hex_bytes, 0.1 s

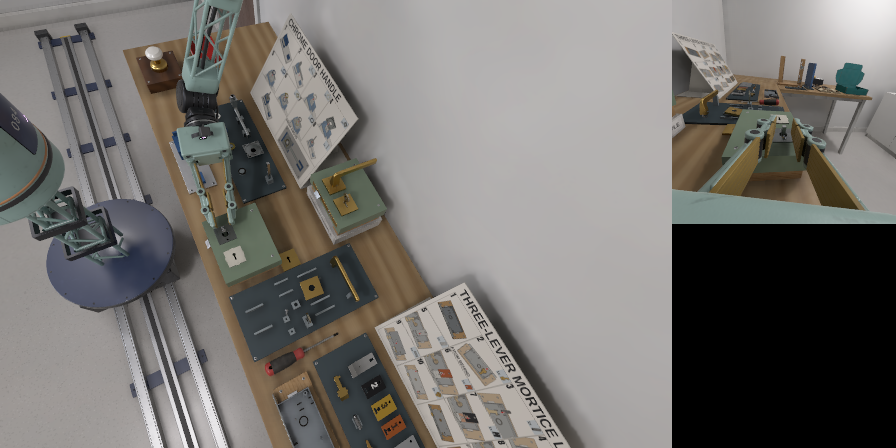R -188 790 348, 28 22 -93, -96 1 -29, 31. Base. Camera 891, 13 91 40, 99 -14 0

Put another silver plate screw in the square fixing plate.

8807638C873E79A8EFA2A800806801
